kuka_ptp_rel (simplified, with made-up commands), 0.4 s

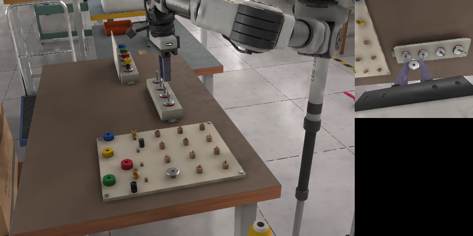R joints -42 107 81 117 71 90 100, 637 -136 105, -1 0 -100, 8 -100 0, 26. Torso joints 585. Base. Camera 862 936 527, -21 -86 -46, -97 25 -4

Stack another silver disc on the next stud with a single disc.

PTP_REL {A1 11.24, A2 0.32, A3 2.18, A4 -5.08, A5 0.60, A6 -0.48, A7 -1.43}
GRIP(20.6)
